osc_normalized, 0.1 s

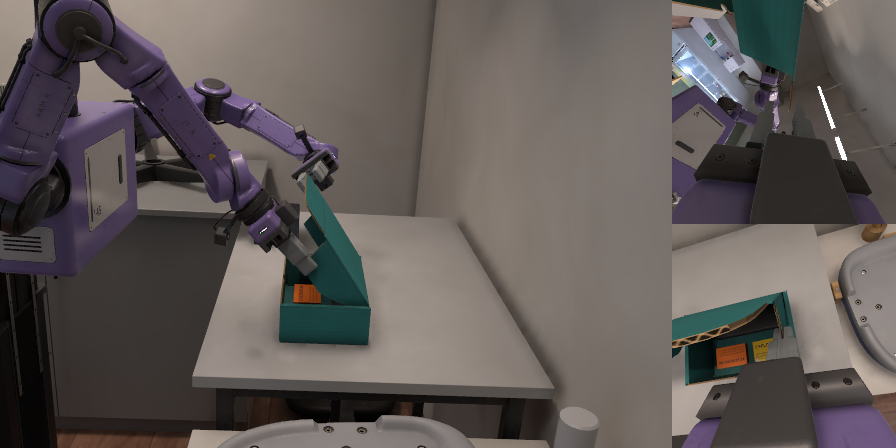R 512 -99 149, 68 5 -73, 4 -100 -3, 2. L 495 152 231, -4 -100 2, 77 -2 64, 29. Base. Camera 583 -1177 603, -2 94 -33, 100 4 6

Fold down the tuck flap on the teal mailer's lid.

[0.000, 0.000, 0.000, 0.000, 0.000, 0.000, 0.99, 0.003, -0.066, 0.011, -0.017, 0.007, -0.001, 0.38, 0.000, 0.000, 0.000]
